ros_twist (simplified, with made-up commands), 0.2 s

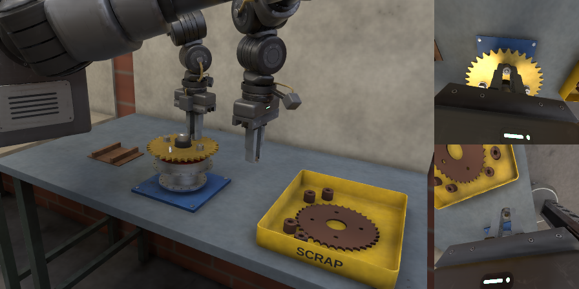R 429 -285 183, 0 0 -100, -95 -30 0, 16. L 457 -16 141, 0 0 -100, 26 -96 0, 16. Base. Camera -54 -786 471, 57 74 -36, 80 -60 3

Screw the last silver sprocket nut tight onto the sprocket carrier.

right_twist: {linear: {x: 0.000, y: 0.000, z: 0.000}, angular: {x: 0.00, y: 0.00, z: 0.00}}
right_gripper: {position: 0.000}
left_twist: {linear: {x: 0.000, y: 0.000, z: 0.000}, angular: {x: 0.00, y: 0.00, z: -0.71}}
left_gripper: {position: 0.031}
cmd_vel: {linear: {x: 0.000, y: 0.000}, angular: {z: 0.00}}
